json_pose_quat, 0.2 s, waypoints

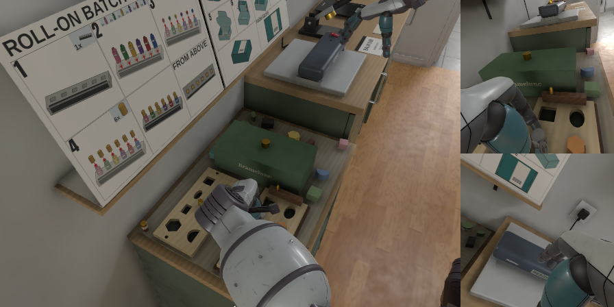R 631 -346 284, 4 0 -100, 100 -2 4, 119, tips 21 -14 152, 30 130 154, 6 130 155. L 616 265 54, -24 -24 -94, -65 76 -3, 7, tips 21 -39 153, 23 -78 155, 9 -55 79. Camera 357 695 783, 45 -55 -70, -79 -62 -2
{"right": {"position": [0.631, -0.346, 0.284], "rotation": [0.012, 0.712, 0.702, 0.013], "gripper": 0.119, "thumb": [0.021, -0.014, 0.152], "index": [0.030, 0.130, 0.154], "middle": [0.006, 0.130, 0.155]}, "left": {"position": [0.616, 0.265, 0.054], "rotation": [0.155, 0.338, -0.926, 0.072], "gripper": 0.007, "thumb": [0.021, -0.039, 0.153], "index": [0.023, -0.078, 0.155], "middle": [0.009, -0.055, 0.079]}}

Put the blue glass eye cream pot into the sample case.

{"right": {"position": [0.631, -0.346, 0.283]}, "left": {"gripper": 0.000, "thumb": [0.022, -0.045, 0.151], "index": [0.024, -0.072, 0.153]}}
